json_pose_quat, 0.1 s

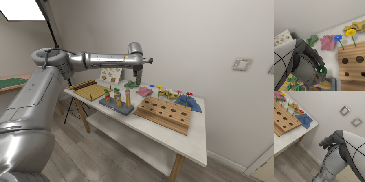R 413 -382 371, 0 0 -100, 100 0 0, 104, tips 9 -10 133, 25 112 135, 7 113 135, -11 113 131. L 726 241 283, 0 0 -100, -95 -30 0, 19, tips 16 -32 134, 25 -66 135, 7 -68 135, -11 -46 60. Base. Head 21 27. Camera 140 31 521, 83 32 -45, 36 -93 0
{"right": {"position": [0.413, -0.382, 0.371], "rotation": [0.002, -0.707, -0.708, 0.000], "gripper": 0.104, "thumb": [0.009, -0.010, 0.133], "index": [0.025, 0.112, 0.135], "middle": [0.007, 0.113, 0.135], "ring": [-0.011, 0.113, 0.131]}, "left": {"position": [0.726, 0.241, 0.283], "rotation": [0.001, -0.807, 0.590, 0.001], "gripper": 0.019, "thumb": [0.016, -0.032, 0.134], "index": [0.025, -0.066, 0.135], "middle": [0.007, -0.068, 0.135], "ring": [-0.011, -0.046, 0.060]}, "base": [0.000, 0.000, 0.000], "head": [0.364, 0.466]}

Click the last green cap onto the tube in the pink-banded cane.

{"right": {"rotation": [0.001, -0.707, -0.708, 0.000]}, "left": {"position": [0.726, 0.263, 0.305], "rotation": [-0.001, -0.759, 0.651, -0.003], "gripper": 0.004, "thumb": [0.016, -0.059, 0.124], "index": [0.023, -0.053, 0.131], "middle": [0.006, -0.054, 0.129]}}
